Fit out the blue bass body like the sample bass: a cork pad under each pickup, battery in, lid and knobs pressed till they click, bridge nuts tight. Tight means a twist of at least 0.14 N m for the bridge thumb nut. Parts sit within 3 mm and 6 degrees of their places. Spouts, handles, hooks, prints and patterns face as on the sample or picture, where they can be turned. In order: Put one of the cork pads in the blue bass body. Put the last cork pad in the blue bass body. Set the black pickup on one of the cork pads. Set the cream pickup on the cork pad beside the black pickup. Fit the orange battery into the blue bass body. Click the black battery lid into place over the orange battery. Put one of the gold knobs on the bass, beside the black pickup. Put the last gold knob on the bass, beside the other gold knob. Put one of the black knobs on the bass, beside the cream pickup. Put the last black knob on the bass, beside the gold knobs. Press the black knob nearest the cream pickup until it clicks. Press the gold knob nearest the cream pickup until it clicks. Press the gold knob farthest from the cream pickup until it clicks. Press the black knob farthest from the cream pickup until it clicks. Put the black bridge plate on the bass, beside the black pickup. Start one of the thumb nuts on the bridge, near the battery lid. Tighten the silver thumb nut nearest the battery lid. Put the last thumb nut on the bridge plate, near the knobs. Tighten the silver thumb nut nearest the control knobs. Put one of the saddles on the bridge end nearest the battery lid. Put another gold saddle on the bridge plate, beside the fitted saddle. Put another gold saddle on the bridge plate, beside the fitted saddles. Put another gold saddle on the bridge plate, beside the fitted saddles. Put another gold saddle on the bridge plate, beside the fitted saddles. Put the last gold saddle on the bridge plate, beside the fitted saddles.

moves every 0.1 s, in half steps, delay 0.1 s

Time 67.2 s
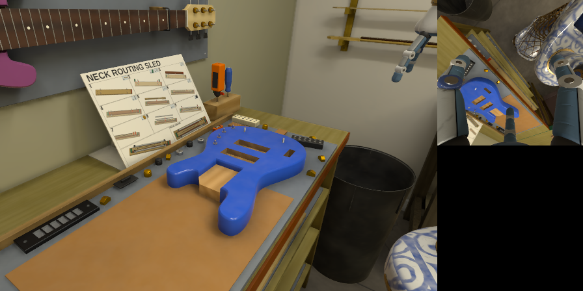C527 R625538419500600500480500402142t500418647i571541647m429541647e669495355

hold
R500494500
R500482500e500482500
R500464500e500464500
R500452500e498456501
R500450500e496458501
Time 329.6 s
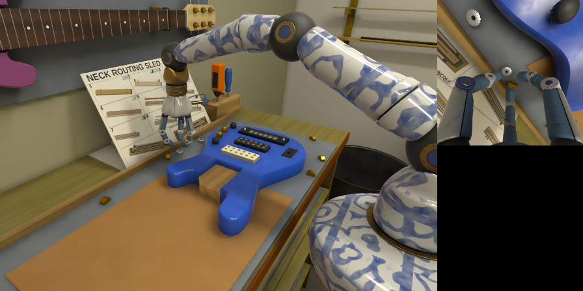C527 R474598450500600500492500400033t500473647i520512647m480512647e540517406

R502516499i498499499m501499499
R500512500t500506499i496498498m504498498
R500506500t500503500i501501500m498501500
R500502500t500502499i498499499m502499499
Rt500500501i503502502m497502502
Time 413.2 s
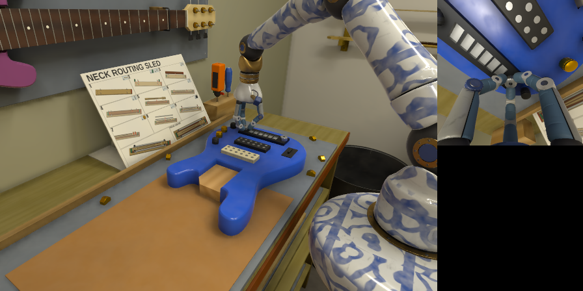C527 R528594472500600501409499542016t500485646i515506646m487509646e565497409

R500498506501610502500
R500498506501610502500
R500498506500610500500
R502498506502610499500
R503498508502610499500
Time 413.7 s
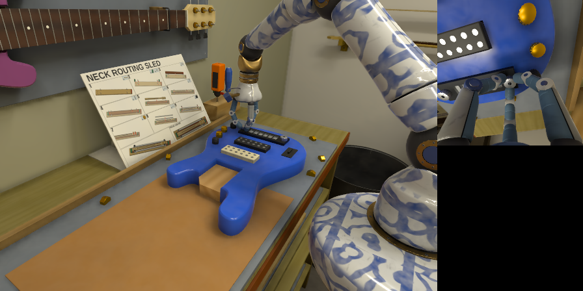C527 R527594472500600500490500600016t500484646i514506646m486508646e559497405

R505498507501610502500
R505498507503612501500
R504498505502612499500
R504498505500610500500t500510495i489499495m510496495
R506498504501610502500
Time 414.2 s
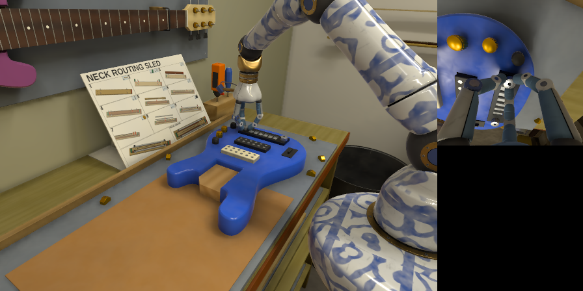C527 R527594472500600500581500558016t500484646i512507646m484507646e552499402

R505498502503610501500i491498496m512496495
R505498502502612499500
R503498503500612500500
R503498503500610500500
R503498503500610500500
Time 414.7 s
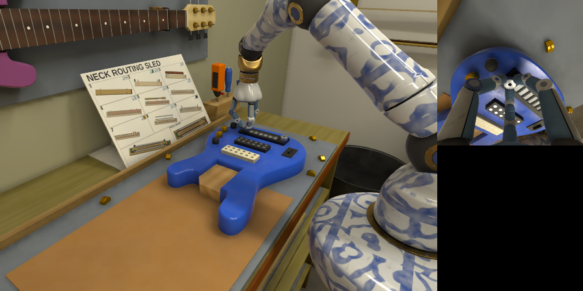C527 R527594472499600500591501459016t500485646i512508646m484509647e546501399

R503498503503602501500
R503498501503564501500t500508497i490496495
hold
R503498501499504498500t500506497i491496495m509493495
Rt500507497i490496495m511492495
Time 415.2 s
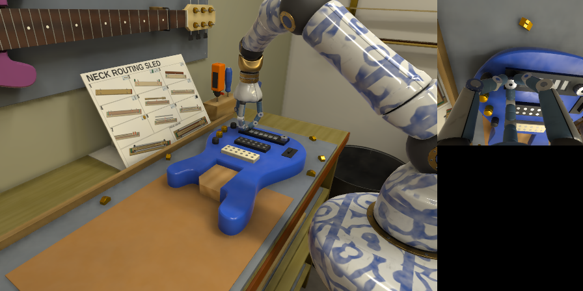C527 R527594472499600501552501415016t500486646i513508646m484510647e541503397

Ri490495494m511492494
Rt500505497i492496496m509494496
R503498501500496500500t500502499i497499499m503498499
R503498501500494500500t500499500i501500500m500501500
R503496501500492500500t500499500i501501500m499501500
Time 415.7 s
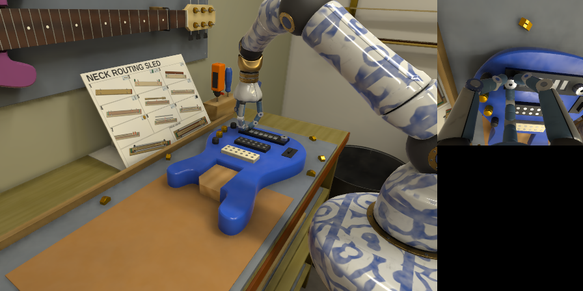C527 R528594473500600501553501415017t500486646i513509647m483510647e541504397

R500496500502490499500t500498500i502501500m499501500
R500496500502480499500t500497500i503501500m499501499
R499496498500466500500t500494500i505503500m497502499
R502498499497438499500t500494500i505502500
R500500500499408498500
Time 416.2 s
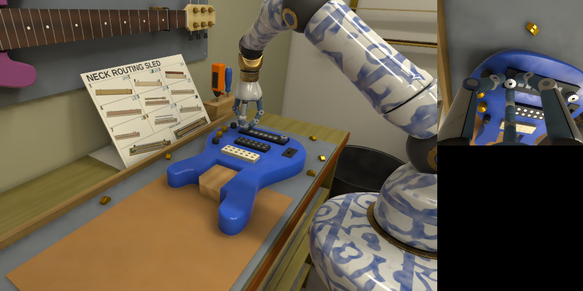C527 R528593473500600501571501429025t500481646i517510646m480512647e542503397

R500500500500394500500t500497500m501500500
R499498498500392500500m501499500
R500498500499392498500
R500500500499390498500
R500500500499392498500
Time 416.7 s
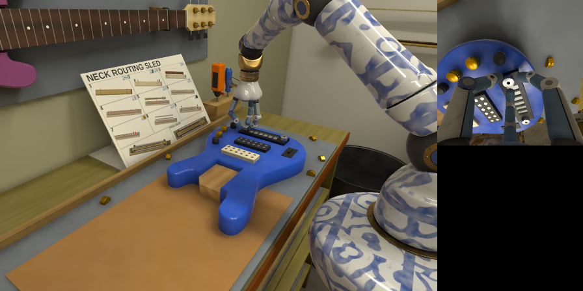C527 R528593473500600501599500510030t500477646i519511647m480512647e548500400

R500500500500392500500
R499500498500392500500
R500500500499392498500
R500498500499392498500
R500500500499390498500
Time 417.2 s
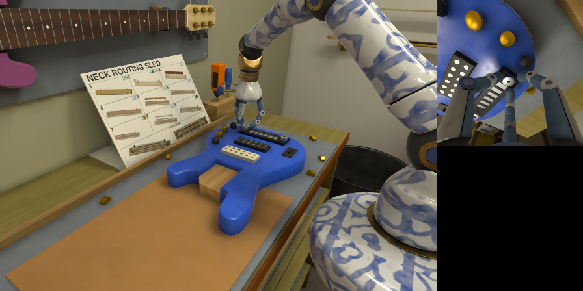C527 R528593473500600501533499594030t500477646i519511647m480512647e555497403

R500500500500392500500
R500500500500394500500
R500500500499392498500
R499498498499392498500
R499498498500392500500
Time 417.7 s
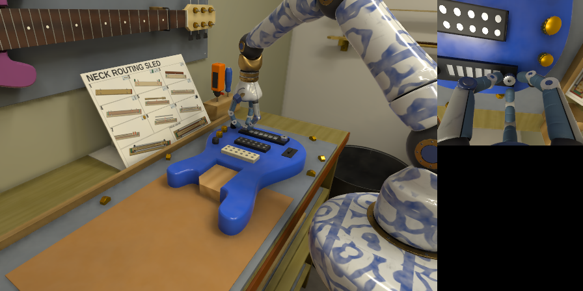C527 R528593473500600501437499577030t500477646i520511647m480512647e561497406

R500500500500392500500
R500500500499390498500
R500500500499390498500
R500500500500392500500
R500500500500392500500
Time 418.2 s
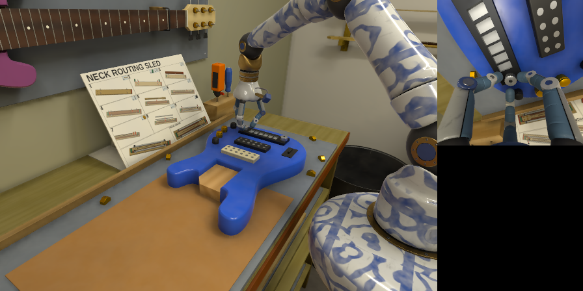C527 R528593473500600501400500496030t500477646i520511647m480512647e567497410

R500500500502392499500
R499500498502392499500
R499500498499392498500
R500500500499392498500
R500500500500392500500
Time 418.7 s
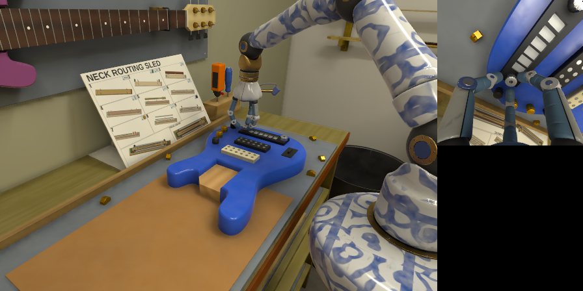C527 R528593473500600501460501408030t500477646i520511647m480512647e574498413

R500500500500392500500
R500498500502392499500
R500500500502398499500
R499504498500426500500
R500506500500458500500
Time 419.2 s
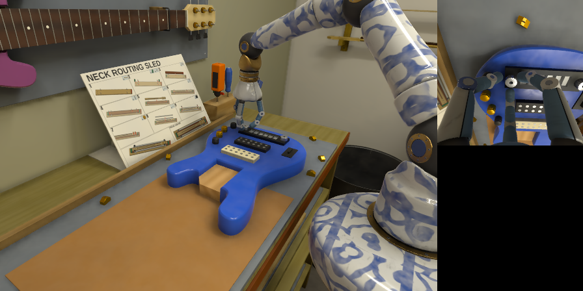C527 R528593472500600501553501416030t500477646i520511647m480512647e579501417

R500504500500482500500
R500502500500494500500
hold
hold
R502500499500504500500t500504500i495497500m505497500
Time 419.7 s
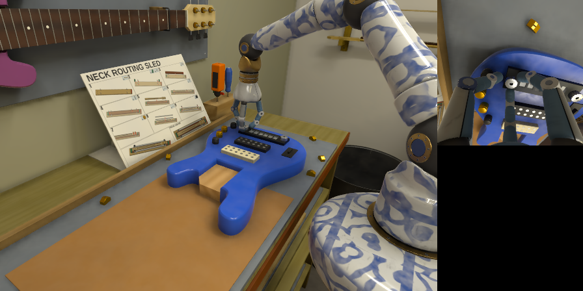C527 R528594473500600501564501423030t500477646i520511647m480511647e580502418

R502500499500506500500t500510500i491495500m510495500
R500500500500506500500t500501500i497498499m503498499
R498500501500510500500t500505498i493496496m508496496
R500500500500520500500t500506497i490494494m510494494
R500500500500532500500t500507497
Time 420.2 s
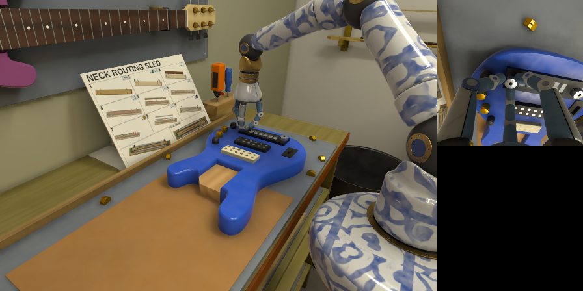C527 R528594472500600501560501420020t500482646i515509646m484509646e580502418

R498498501501564502500e494496494
R499498503501594502500
R500498500500608500500i490496495
R498498501500610500500
R498498501498610501500
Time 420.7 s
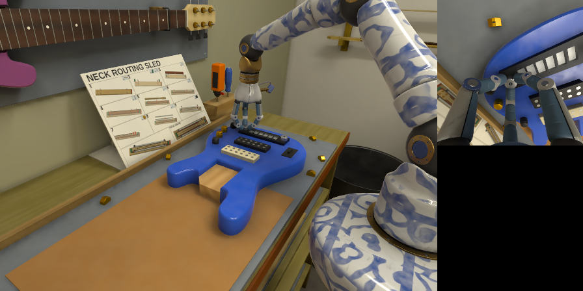C527 R528594472500600501487501401016t500484645i515507646m486509646e577500416

R499498503499610503500i489496495
R499498503501612502500
R499498503500612500500i489497495
R499498503500610500500i488497495
R499498503500610500500
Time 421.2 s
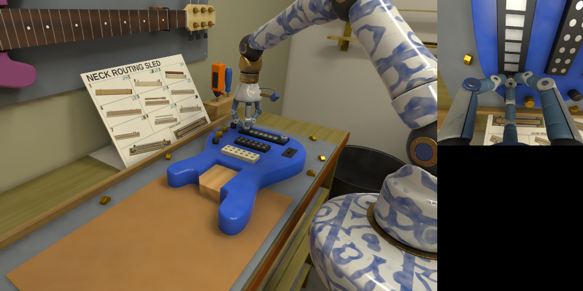C527 R528594472500600501408500461016t500484645i515507646m487508645e571498412

R499498503501610502500m507495496
R499498503501610502500
R499498503501610502500
R499498504500612500500
R501498504500612500500
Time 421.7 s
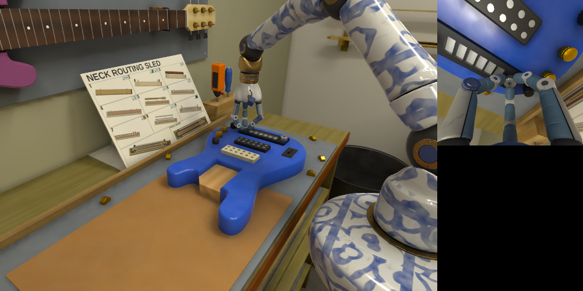C527 R528594472500600501420499559016t500483645i515507646m486507645e564497408

R501498504501612502500
R501498504501610502500
R501498504501610502500
R501498504500612500500
R501498504500612500500t500507497i490499496m509497496
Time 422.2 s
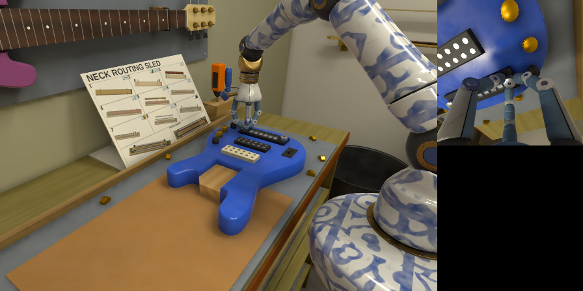C527 R527594472499600501511500599016t500482645i514506645m485507646e558497404

R501498504502610499500
R503496503503610501500
R503496503501610502500
R503498503501612502500
R501498504500610500500
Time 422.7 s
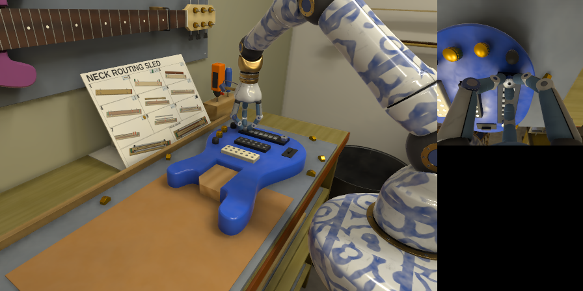C527 R527594472499600501591501540017t500483645i513507645m485507646e551499401

R501498504500610500500
R501498504502610499500i492497496m511497495
R503498501503610501500m511496495
R503498501503610501500t500505498m511495495
R503498503501604502500
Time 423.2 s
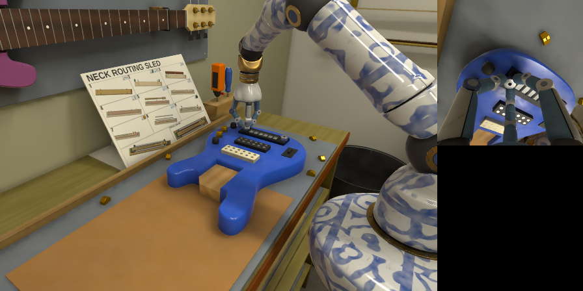C527 R528594472499600501581501442016t500484645i513507646m485509646e544502398

R501498504500564500500m510493495
R501498502500524500500i491498496
hold
hold
R501498502502496499500t500503499i493498497m507494496
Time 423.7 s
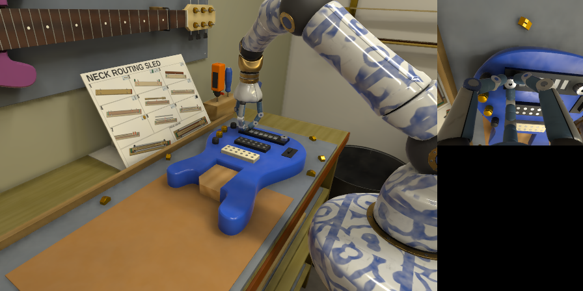C527 R528594472499600501552501415016t500485645i513507646m485510646e541504396

R501496502500494500500t500501500i498499499m503498499
R501496502500492500500t500499500i501500500m500501500
R501496502500490500500t500499500m499501500
R500494500500480500500t500498500i502501500
R500494500499466498500t500497500i502501500m499501499
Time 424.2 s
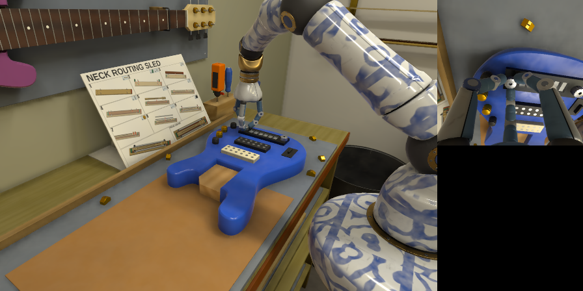C527 R527594472499600501558501419019t500484645i514508646m483511647e542503397

R500496500499436498500i503502500m498501499
R500500500499408498500i502501500
R502500499500394500500t500499500i502501500
R502500499500392500500t500498501i503502500
R500500500499392498500t500497501
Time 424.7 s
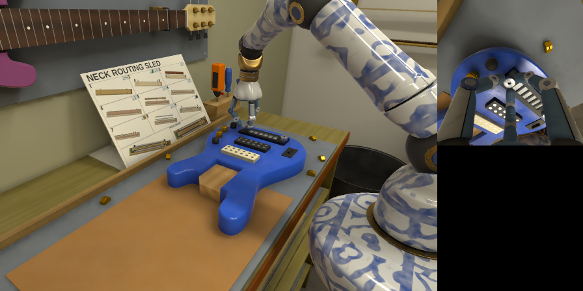C527 R528593473500600501598501480025t500481645i517510646m481512646e546501398

R500500500499390498500t500497501
R500500500500392500500
R500500500500392500500t500498501
R499500498499392498500
R499498498499392498500
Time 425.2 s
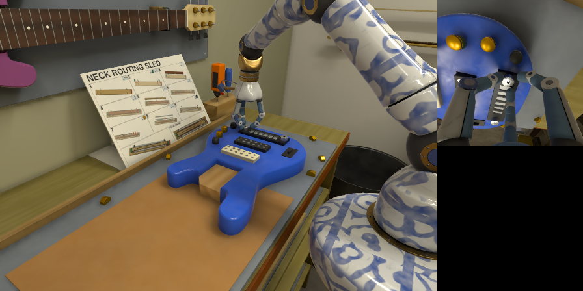C527 R528593473500600501568499573029t500477647i520511646m481512646e552498402

R500498500500392500500
R500500500500392500500
R500500500499392498500
R500500500499392498500
R500500500500392500500
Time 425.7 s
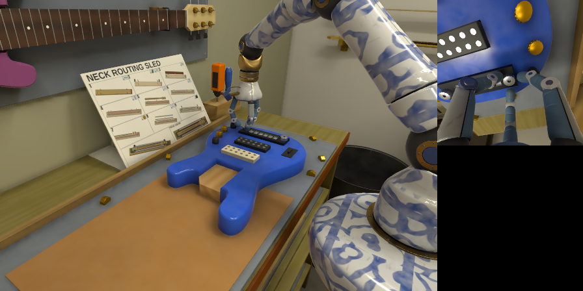C527 R528593472500600501473499596030t500477647i520511646m481512646e559497405

R500500500500392500500
R500498500499392498500
R500500500499392498500
R500500500500392500500
R499500498500392500500
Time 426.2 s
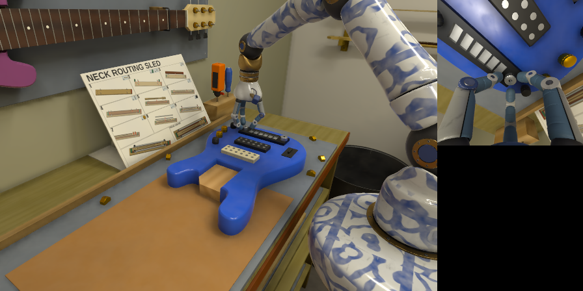C527 R528593473500600501404500527030t500477647i520511646m481512646e565497408

R499500498502392499500
R500500500501392497500
R500500500499392498500
R500500500500392500500
R500500500500392500500
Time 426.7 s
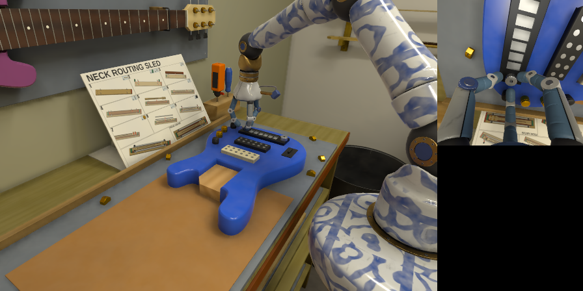C527 R528593473500600501427500432030t500477647i520511646m481512646e571498412

R500498500500392500500
R497500499500390500500
R499500498502392499500
R500500500502392499500
R500500500502398499500
